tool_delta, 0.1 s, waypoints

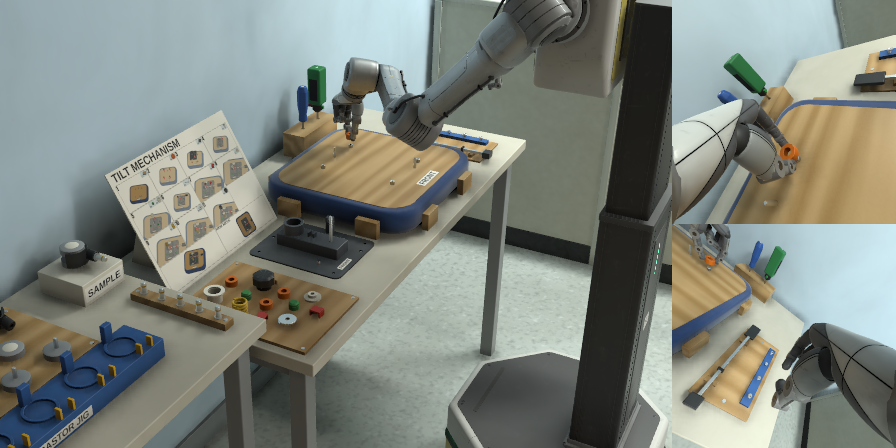R 416 946 2553, 0 100 0, -88 0 48, 7, tips 17 34 123, 18 68 124, 7 47 80, -11 43 71. L 34 1011 2382, 0 100 0, 36 0 -93, 11, tips 15 -32 134, 16 -69 136, 7 -49 68, -11 -46 60. Base. Camera 1116, 0 48 88, 100 0 0

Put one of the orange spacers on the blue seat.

R500500500499500500499t500500499i500499500m500500499r499500500 L499500507500500500489t501484496i502515495m500500500r500501501 B500500500
